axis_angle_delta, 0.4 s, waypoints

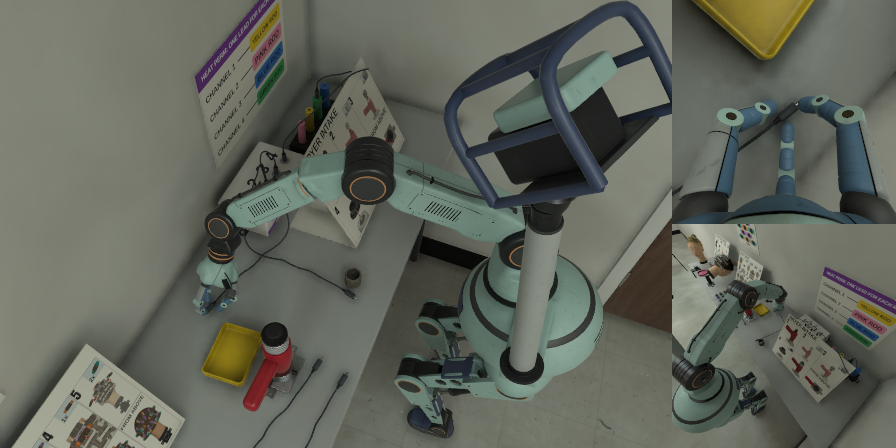R 589 309 21, 9 39 -92, 95 25 20, 30, tips 0 -17 148, 23 14 146, -19 16 148. Base. Camera 53 814 1276, 23 -54 -81, -92 -39 0

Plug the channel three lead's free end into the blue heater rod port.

position: -0.1 -0.2 1.6; rotation: -0.28 0.21 -0.94 10.4; gripper: 3.1; thumb: 0.0 -0.5 -0.1; index: -0.3 -0.2 0.0; middle: 0.0 -0.4 -0.1
base: 0.0 0.0 0.0
